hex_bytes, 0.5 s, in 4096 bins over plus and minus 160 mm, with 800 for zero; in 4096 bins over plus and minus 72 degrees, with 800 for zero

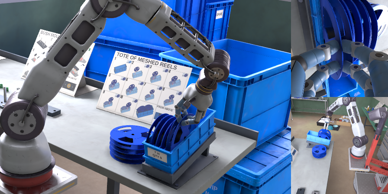R 178 562 1345, -25 88 41, -78 -43 44, 0, tips 18 -7 145, 18 7 146, -18 7 146, -18 -7 146. Base. Camera 802, 3 35 94, 100 -8 0

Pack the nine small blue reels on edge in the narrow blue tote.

8217539347AB7FE800FFF80078D8318008B58578008CB85780074B84E800800800
